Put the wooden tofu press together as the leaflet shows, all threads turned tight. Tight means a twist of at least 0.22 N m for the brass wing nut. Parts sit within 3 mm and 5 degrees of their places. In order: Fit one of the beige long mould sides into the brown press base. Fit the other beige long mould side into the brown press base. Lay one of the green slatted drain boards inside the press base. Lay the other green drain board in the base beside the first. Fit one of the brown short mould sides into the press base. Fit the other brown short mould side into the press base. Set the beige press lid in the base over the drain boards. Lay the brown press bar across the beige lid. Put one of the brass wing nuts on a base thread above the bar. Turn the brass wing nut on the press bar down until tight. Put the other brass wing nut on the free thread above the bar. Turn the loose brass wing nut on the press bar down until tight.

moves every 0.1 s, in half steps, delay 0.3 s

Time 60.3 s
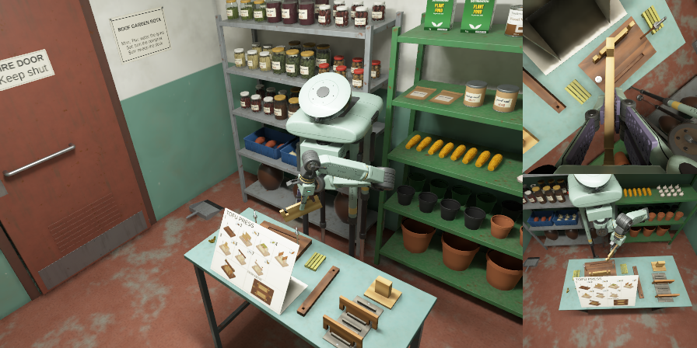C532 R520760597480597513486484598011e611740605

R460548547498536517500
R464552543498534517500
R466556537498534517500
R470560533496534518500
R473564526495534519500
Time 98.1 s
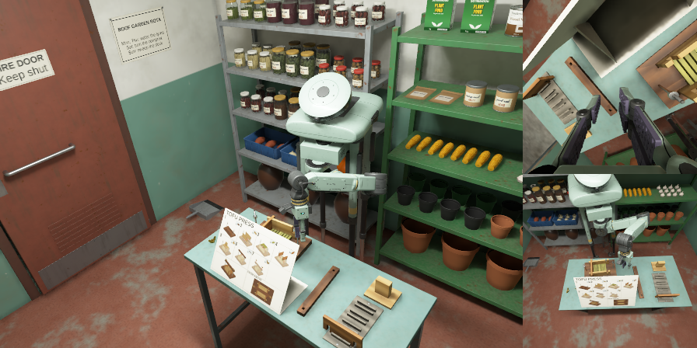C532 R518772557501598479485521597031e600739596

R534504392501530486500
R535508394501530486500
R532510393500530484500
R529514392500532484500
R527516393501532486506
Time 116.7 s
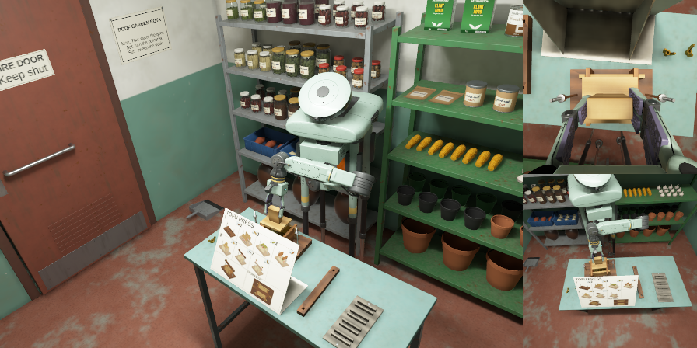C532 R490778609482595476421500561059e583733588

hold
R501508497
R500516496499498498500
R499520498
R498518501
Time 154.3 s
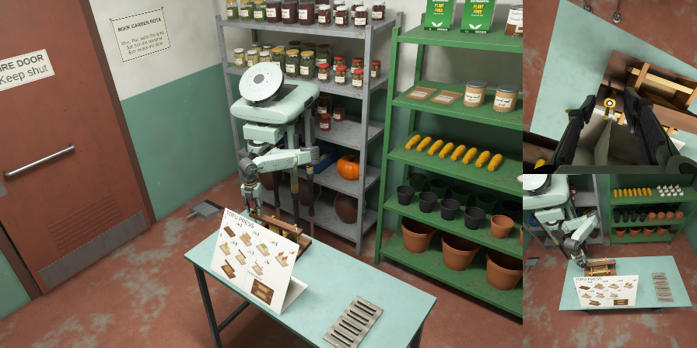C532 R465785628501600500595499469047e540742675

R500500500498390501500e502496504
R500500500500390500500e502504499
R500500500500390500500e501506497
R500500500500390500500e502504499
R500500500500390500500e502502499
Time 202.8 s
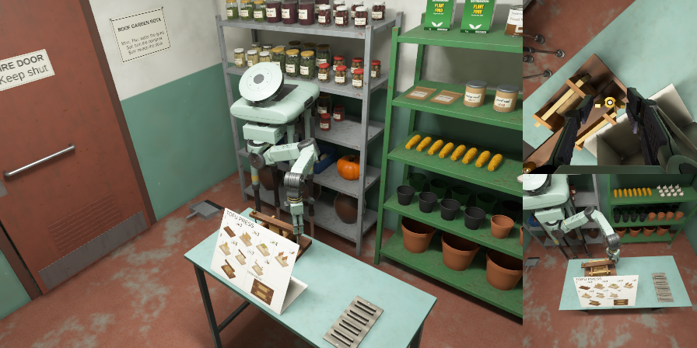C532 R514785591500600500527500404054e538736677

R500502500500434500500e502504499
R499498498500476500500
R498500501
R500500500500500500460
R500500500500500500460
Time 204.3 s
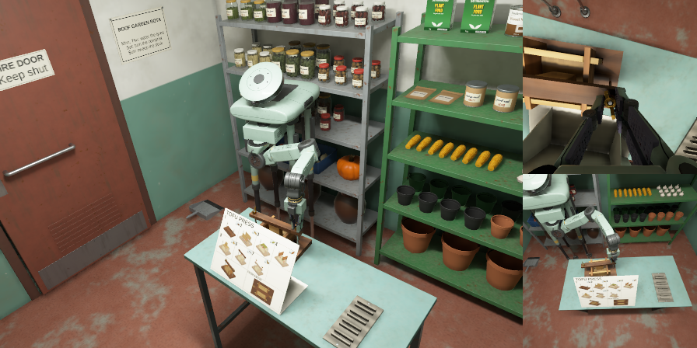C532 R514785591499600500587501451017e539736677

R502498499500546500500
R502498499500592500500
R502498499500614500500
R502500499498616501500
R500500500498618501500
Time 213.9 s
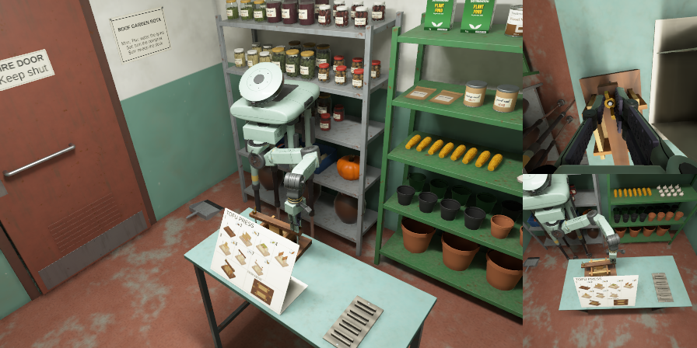C532 R514786591500600500421500439017e541745675

R498500501500616500500
R498500501498614501500
R500500500501614502500
R500500500501616502500e499494503
R501500502501618502500
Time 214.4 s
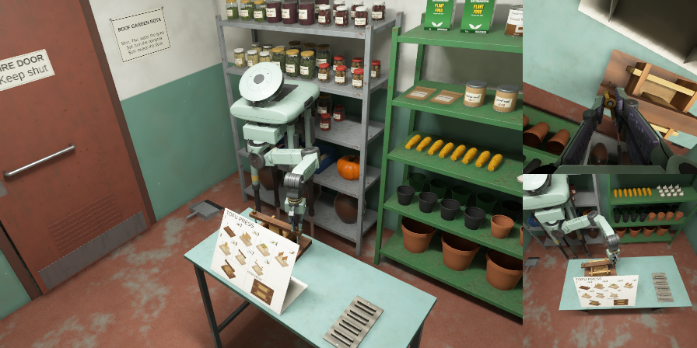C532 R514786591500600500408500539017e541746674

R501500502500616500500
R501500502500614500500
R501500502500616500500
R501500502500618500500e500490504
R501500502500614500500
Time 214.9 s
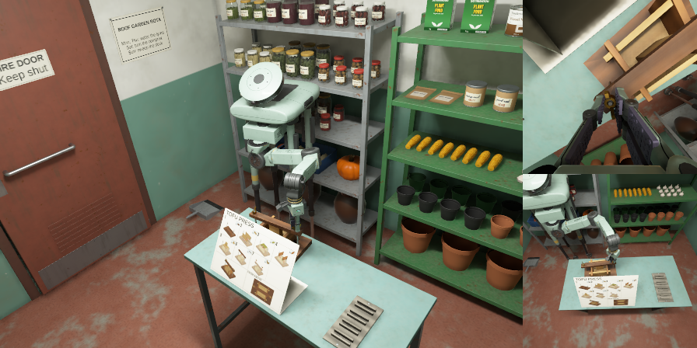C532 R514786591500600500487500599017e541747674

R501500502500616500500
R501500502500614500500
R501500502500616500500
R502500499500608500500
R502500499501580502500
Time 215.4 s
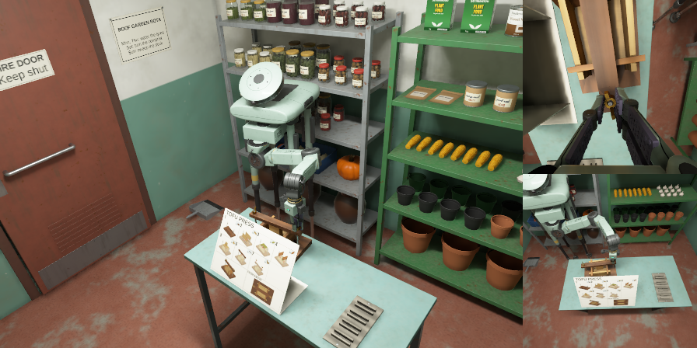C532 R514786591500600500572500569017e541747674

R502500499501550502513
R502500499500524500500
hold
hold
hold
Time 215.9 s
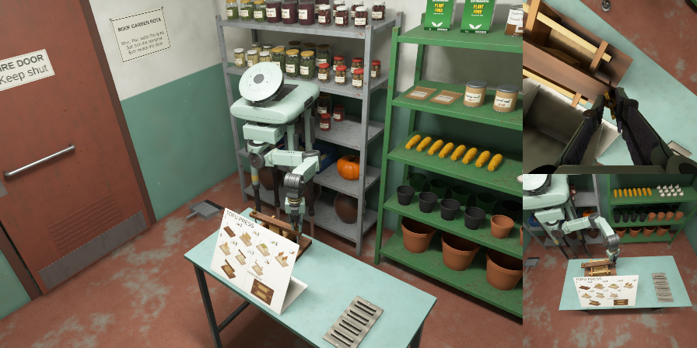C532 R514786591500600501599500484017e541749673

hold
hold
hold
R500500500500456500524
R500500500500412500500
R500500500500390500500
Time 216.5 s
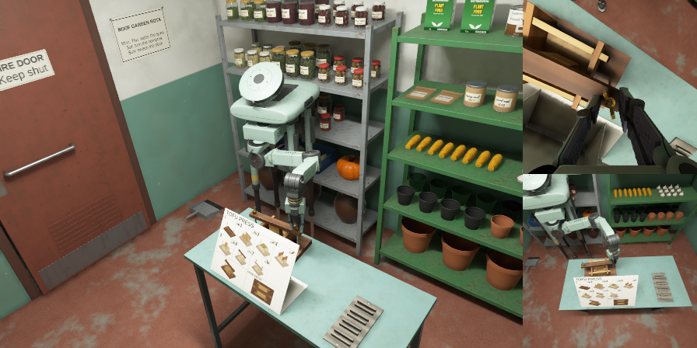C532 R514786591500600500598500481030e541749673

R500500500500388500500
R500500500500388500500e498482505
R500498500500386500500
R501500502500388500500
R501500502500388500500
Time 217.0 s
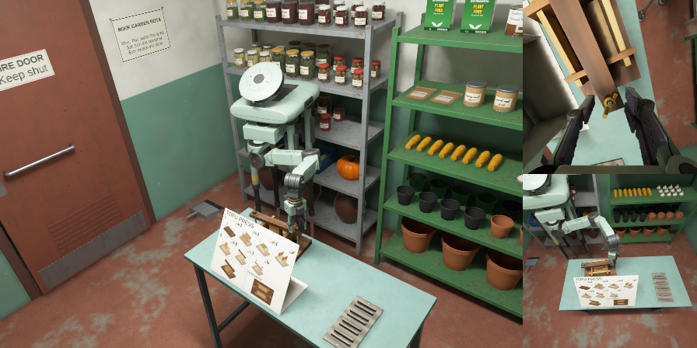C532 R514786591500600500582500558053e541748674

R500500500500390500500
R499500498500386500500
R498500501500390500500
R500500500500390500500
R500498500500388500500
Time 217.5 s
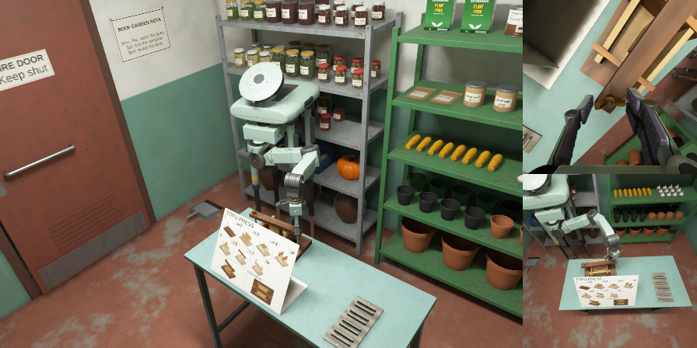C532 R514786591500600500493500600054e541743675

R500500500500388500500
R500500500500388500500
R500500500501396502500
R500498500500434500500
R500500500500474500500
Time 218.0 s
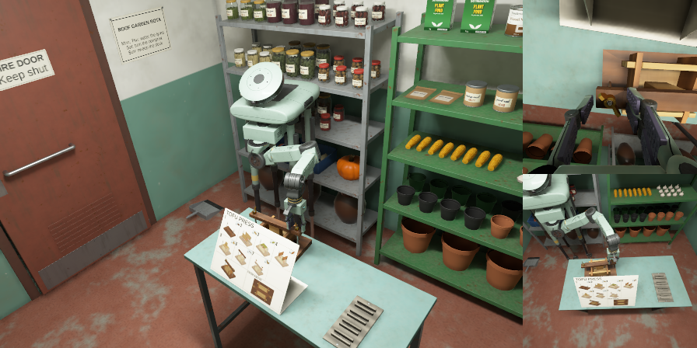C532 R514786591500600500412500548054e540739676

hold
R500500500500500500460
R500500500500500500460
R500500500500500500460
R500500500500500500460
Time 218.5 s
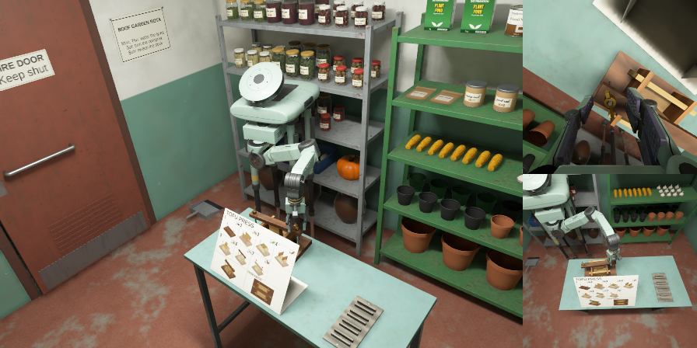C532 R514786591499600500400499510054e539737677

R500500500500502500460
hold
R500500500500500500500
hold
hold
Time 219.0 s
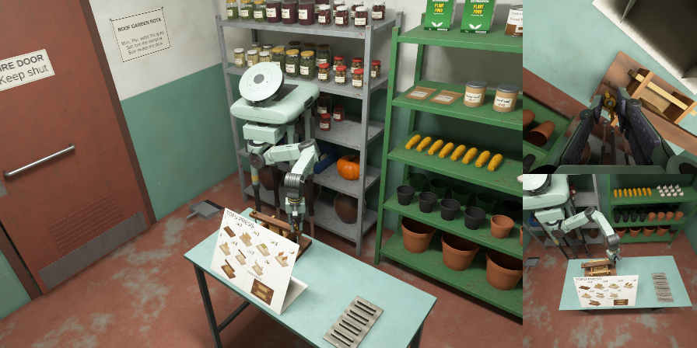C532 R514786591500600500401500510019e539737677

hold
hold
hold
R500500500500540500500
R500500500500580500500
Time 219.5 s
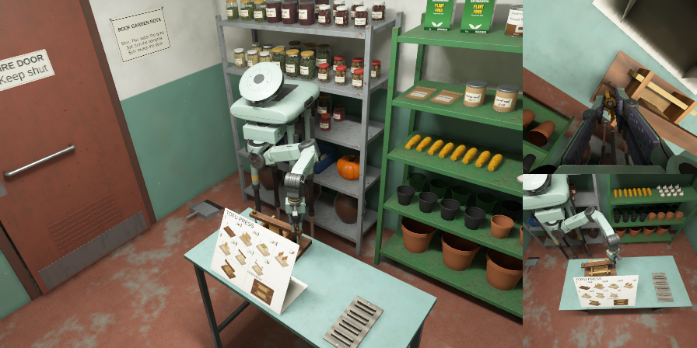C532 R514786591500600500400500510017e539737677

R500500500500600500500
R500500500500598500500
R500500500500600500500
R498500501500600500500
R498500501498602501500
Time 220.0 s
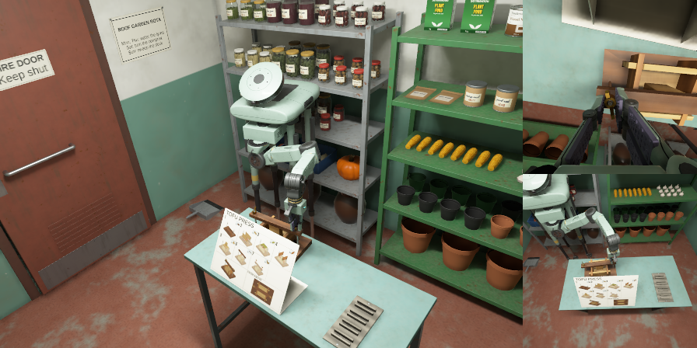C532 R514786591500600500421500561017e539739676

R498500501498600501500
R500500500500600500500
R500500500500600500500
R501500502500600500500
R501500502500600500500
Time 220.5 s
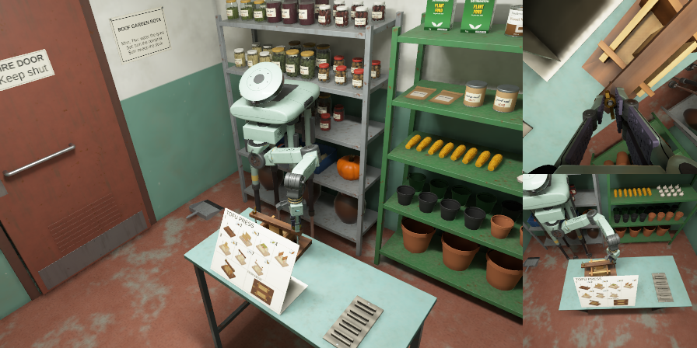C532 R514786591500600500490500599017e541743675

R501500502500600500500
R501500502500598500500
R501500502500586500500
R501500502500568500500
R501500502500554500500
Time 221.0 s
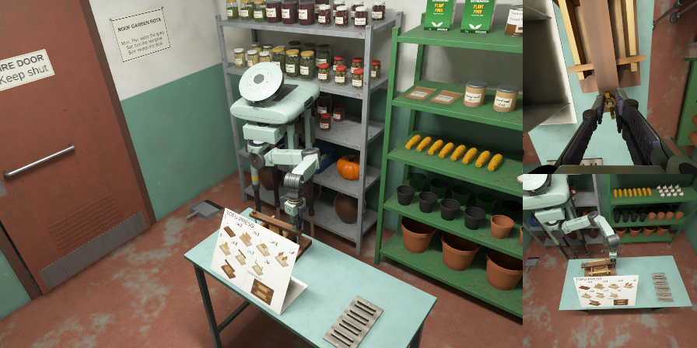C532 R514786591500600500572500569017e541747674

R501500502500546500500
R503500501500536500500
R502500499500526500500
R502500499500514500500
hold
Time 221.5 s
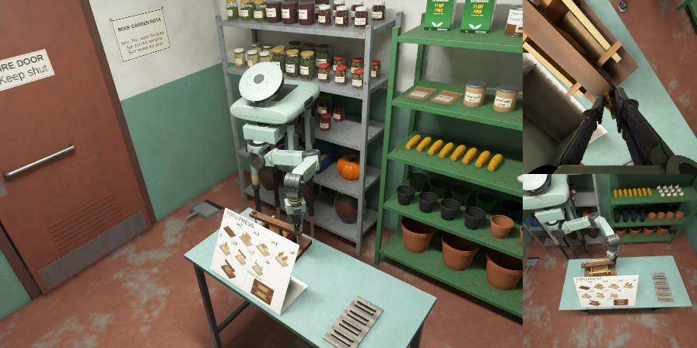C532 R514786591500600500599500513017e541749674

hold
R502500499500502500519
hold
R500498500
hold
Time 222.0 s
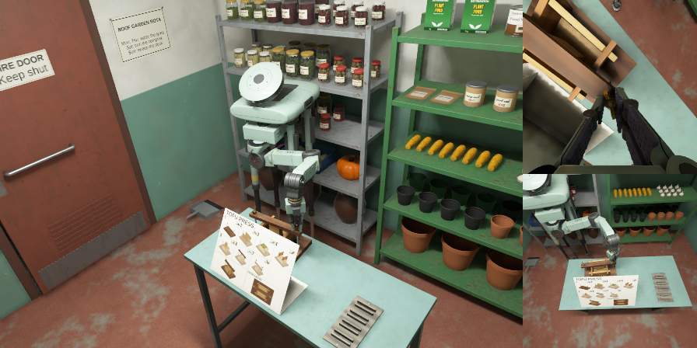C532 R514786591499600500600501505017e541749674

hold
hold
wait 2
R500476500
R501450502499500498500
R497430511489500497500
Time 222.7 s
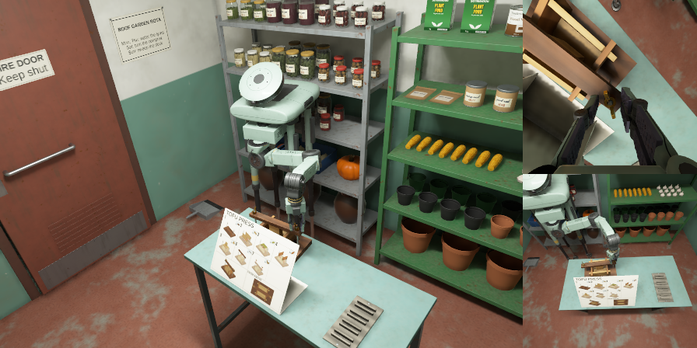C532 R514786591499600500600501504036e541749674

R494428522478500494534
R493426536470500491500
R488428545467500491500
R486436553470500491500
R484446554471500493500
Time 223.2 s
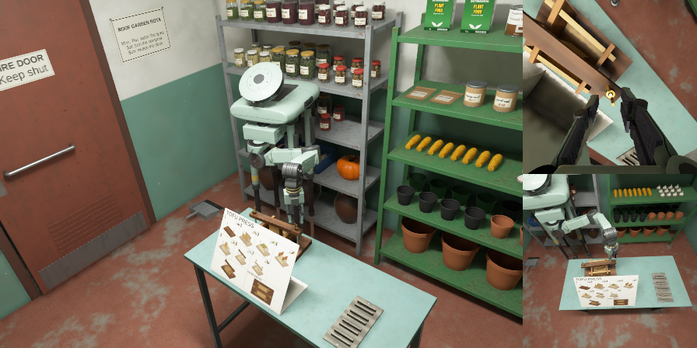C532 R513773593502600492600499504036e542743677

R486470549477500495500
R488490541485500497500
R495502523493500499500
hold
R500502500
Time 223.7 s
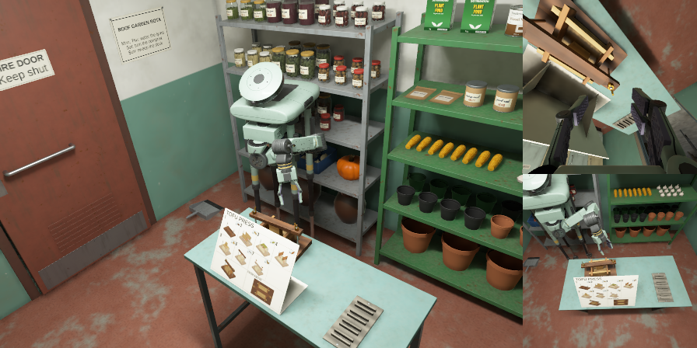C532 R510758606509593465600492505070e551737696

hold
hold
hold
hold
hold
